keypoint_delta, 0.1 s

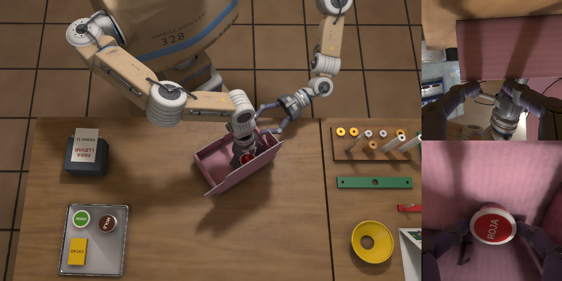R 130 1276 339, 16 96 -23, 80 0 59, 52, tips 0 -34 146, 0 34 147. L 168 1220 443, -84 20 -51, 52 -1 -85, 27, tips 0 22 145, 0 -22 146. Base. Camera 2103, 0 95 31, 100 0 0

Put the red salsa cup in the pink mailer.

R497467500490500492511500507t500494500i500506500 L501504501498503503503502495t500501500i500501500 B500500500
